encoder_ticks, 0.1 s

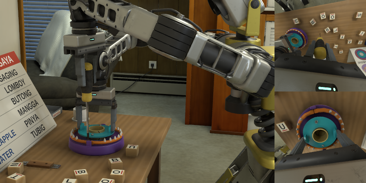R joints 100 13 -105 81 -79 79 -12, 477 -21 67, 0 -1 -100, 98 -21 1, 97. L joints 116 33 -96 79 111 -105 12, 483 183 260, -3 2 -100, 56 83 0, 31. Torso joints 309. Base. Camera 366 1322 522, -1 -97 -25, -100 1 1
3181,2195,853,2969,1151,2948,1910,97,3373,2426,958,2941,3309,854,2188,31,309,0,0,2048

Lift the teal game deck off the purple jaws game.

3193,2197,861,2970,1159,2961,1909,87,3374,2426,958,2942,3309,854,2189,22,310,0,0,2048
